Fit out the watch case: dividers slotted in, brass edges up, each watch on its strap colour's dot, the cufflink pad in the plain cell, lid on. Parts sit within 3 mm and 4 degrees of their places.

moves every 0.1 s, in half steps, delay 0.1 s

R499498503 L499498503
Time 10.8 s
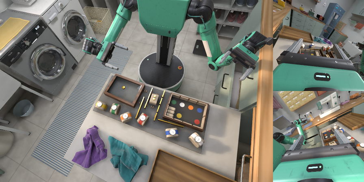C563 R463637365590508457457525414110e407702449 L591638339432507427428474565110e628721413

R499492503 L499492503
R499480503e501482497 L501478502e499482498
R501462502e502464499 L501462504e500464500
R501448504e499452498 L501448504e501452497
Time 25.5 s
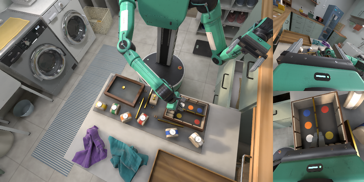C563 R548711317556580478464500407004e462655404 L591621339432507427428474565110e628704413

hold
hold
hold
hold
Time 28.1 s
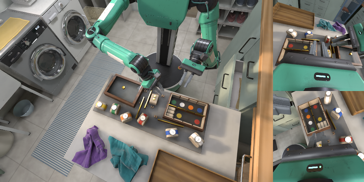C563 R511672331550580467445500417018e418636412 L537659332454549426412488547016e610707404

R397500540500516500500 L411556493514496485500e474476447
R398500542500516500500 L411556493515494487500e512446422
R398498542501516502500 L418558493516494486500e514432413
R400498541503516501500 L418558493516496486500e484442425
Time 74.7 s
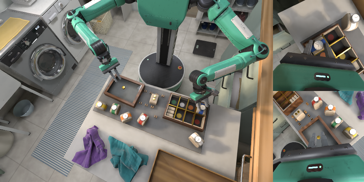C563 R449675355535580452419500441018e377635459 L576701315527582450411501454043e645661382

L499472496500502500500
L493464479501510502500
L486468456501520502507
L478474434500530500500
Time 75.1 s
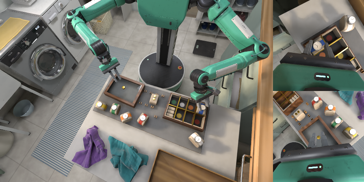C563 R449675355535580452419500441018e377635459 L575697313525583449410501456043e645659381

L472484421498536501500e480488477
L469490413498538501500
L469494413498540501500
L469498413498540501500
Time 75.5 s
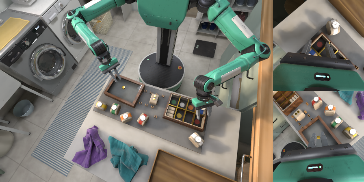C563 R449675355535580452419500441018e377635459 L570693297513583445402500478050e642657377

L470500415500540500500
L472500423500538500500
L474502433499534503500
L480506446499528503500
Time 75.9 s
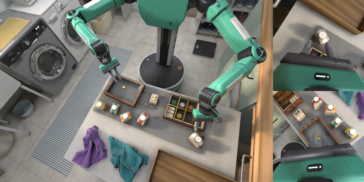C563 R449675355535580452419500441018e377635459 L564693279497583444400501506050e635656372

L484508457498522501500
L489508474498514501500
L494508487
L499504496500502500500
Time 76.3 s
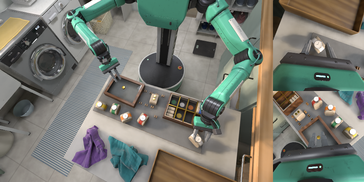C563 R449675355535580452419500441018e377635459 L560695270487582445403500522050e630657369

hold
L499498503
hold
hold
L501504502
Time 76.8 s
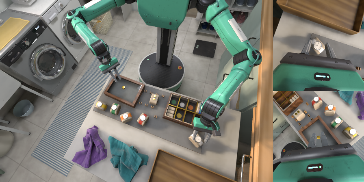C563 R449675355535580452419500441018e377635459 L560696269487582445403500523050e629657369

L501514502
L499522503
L499524503
L501518502
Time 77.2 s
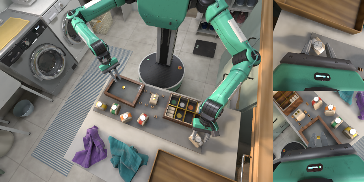C563 R449675355535580452419500441018e377635459 L560700269486582445403500523050e629658369

L501512502
L501504502498500501500
hold
hold
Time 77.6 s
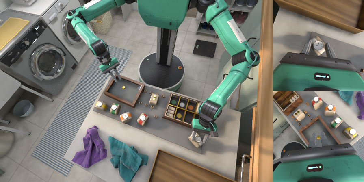C563 R449675355535580452419500441018e377635459 L560702269486582444403500523050e629659370

hold
L499498503500500500478
hold
hold
hold
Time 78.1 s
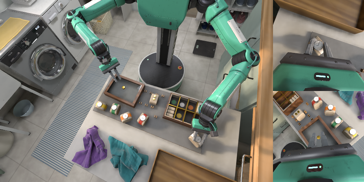C563 R449675355535580452419500441018e377635459 L560702269486582444403499523034e629659370

hold
L501498502500500500493
L501498502500500500504
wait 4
L501488502
L501476502
L499454504
L497438509500504500500
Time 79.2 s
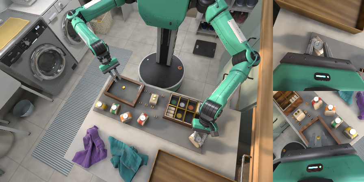C563 R449675355535580452419500441018e377635459 L560701269486582445403499523034e629659370

L492432532500516500500
L487438555500528500500
L485458570500536500500
L482476573500538500500
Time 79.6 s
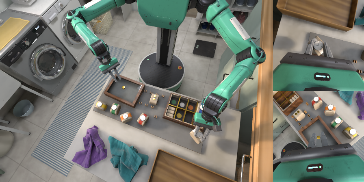C563 R449675355535580452419500441018e377635459 L558688275481582446406500533034e634654371

L481492576500540500500
L481498576501540502500
L481498578501540502500
L481498578500540500500
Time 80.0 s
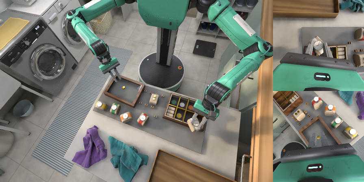C563 R449675355535580452419500441018e377635459 L555686290467582453418500558034e643652376

L481498578500540500500
L481498578502540499500
L483498577501540502500e522484516
L483500577501538502500
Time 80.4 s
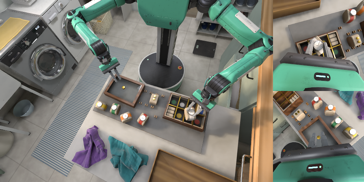C563 R449675355535580452419500441018e377635459 L551686306455582464438500578034e650650381

L486502572500536500500
L486504568500532500500
L488508554500526500500
L490512541502520499500
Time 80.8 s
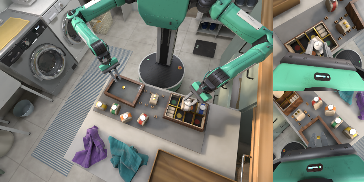C563 R449675355535580452419500441018e377635459 L548686320447582477460500592034e654647385

L495516525502512499500
L499514511
hold
L501500502
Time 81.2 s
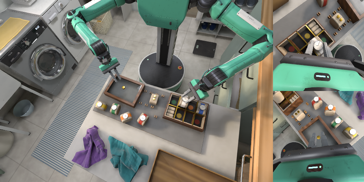C563 R449675355535580452419500441018e377635459 L547690326446582483469500595034e655648386

hold
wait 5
L499502503498502501500
L499506503
L501508502
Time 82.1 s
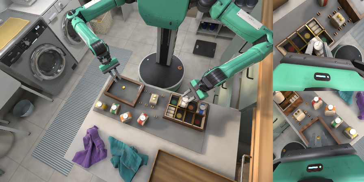C563 R449675355535580452419500441018e377635459 L547690326445582483469500595034e655648386

L501508502
L501510502
L501510502
L501510502
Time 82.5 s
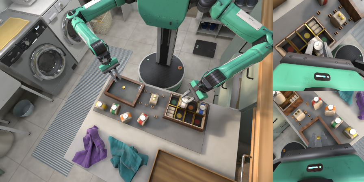C563 R449675355535580452419500441018e377635459 L547693326445582483470500595034e655649386

L499508503
L499508503
L499508503
L499510504
